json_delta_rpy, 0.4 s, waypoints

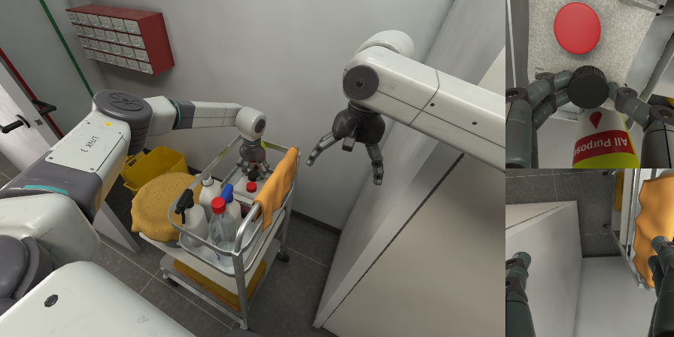R 514 48 1173, 0 0 -100, 0 100 0, 126, tips 0 -75 146, 12 74 147, -12 74 147. L 624 348 907, 0 0 -100, -18 98 0, 34, tips 0 25 145, 12 -26 146, -12 -26 146. Camera 86 42 1545, 62 35 -70, 48 -88 -2

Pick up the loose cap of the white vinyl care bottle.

{"right": {"position": {"x": 0.4, "y": -0.4, "z": 0.3}, "rotation": {"roll": 0.1, "pitch": -0.1, "yaw": 0.0}}, "left": {"position": {"x": -0.1, "y": -0.2, "z": 5.5}, "rotation": {"roll": 0.0, "pitch": 0.5, "yaw": 0.3}, "grip": 0.15, "thumb": {"thumb_x": 0.0, "thumb_y": -32.0, "thumb_z": -15.0}, "index": {"index_x": 0.0, "index_y": 24.6, "index_z": -8.7}, "middle": {"middle_x": 0.0, "middle_y": 26.0, "middle_z": -9.0}}}
